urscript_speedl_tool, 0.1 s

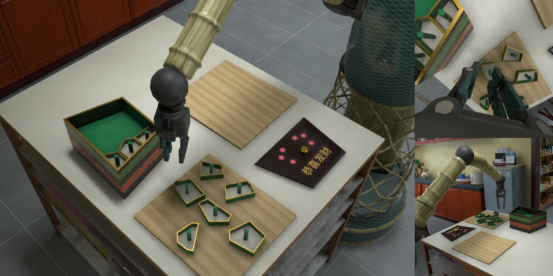R -88 891 758, 0 100 1, 99 0 -16, 28. Base. Camera 1049, 0 74 67, 100 0 0

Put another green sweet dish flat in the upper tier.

speedl(in_tool([-0.042, 0.074, 0.163, -0.02, 0.01, -0.32]), a=5)
rq_move(192)
set_base([0.000, 0.000, 0.00])
